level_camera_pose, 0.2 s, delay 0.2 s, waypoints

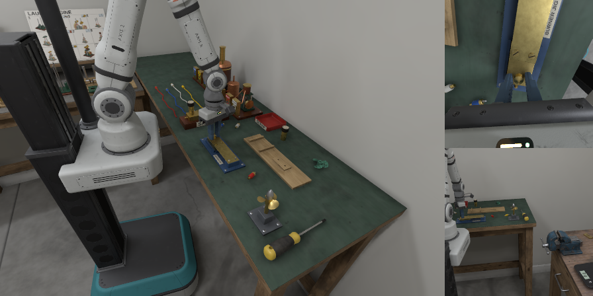R -18 502 735, 0 100 0, -73 0 -68, 21. Camera 1426, 2 61 79, 100 -3 0
R495626434500600500427500432021

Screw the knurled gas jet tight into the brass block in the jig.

R495625434500600500498500400000
